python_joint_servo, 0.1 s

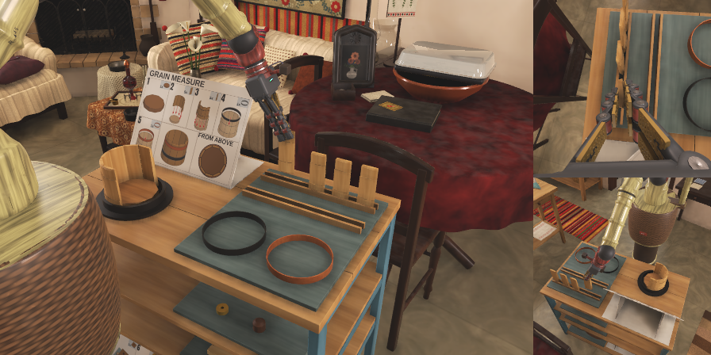R joints 2 45 27 61 -36 46 -74, 770 -144 191, 8 -43 -90, -99 -14 -2, 9. Torso joints 406. Base. Camera -274 -741 766, 72 46 -51, 53 -85 -1
arm.servo_j([0.037, 0.787, 0.479, 1.071, -0.629, 0.801, -1.299])
arm.gripper.move(0.009)
torso.move(0.406)
base.move(0.000, 0.000, 0.000)

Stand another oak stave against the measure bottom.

arm.servo_j([0.018, 0.674, 0.543, 1.191, -0.698, 0.676, -1.358])
arm.gripper.move(0.000)
